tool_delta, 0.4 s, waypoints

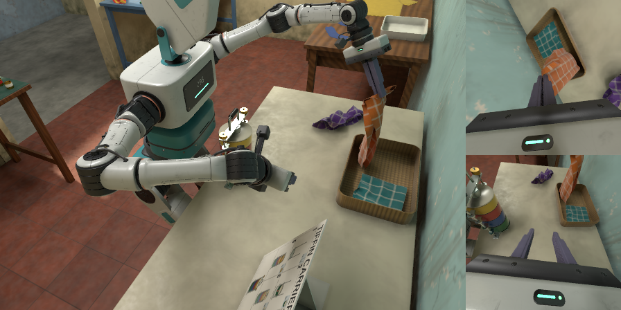R 94 627 612, 40 71 58, 82 0 -57, 49. L 428 559 888, 36 84 -41, -55 54 64, 3. Base. Camera 855, -4 66 75, 100 6 0

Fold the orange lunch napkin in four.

R500500500 L494506538510495495497 B500500500
